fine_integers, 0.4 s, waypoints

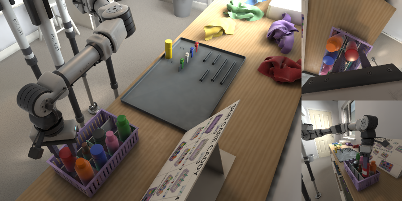R 590 -535 925, 0 0 -100, -80 -61 0, 39. Base. Camera 1037 -719 1554, -40 56 -73, 84 54 -5
58968,-53545,92475,-28133,13930,-66,3924,0,0,0

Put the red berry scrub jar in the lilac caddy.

58993,-53468,87788,-28146,13925,-70,25,3,-2,0
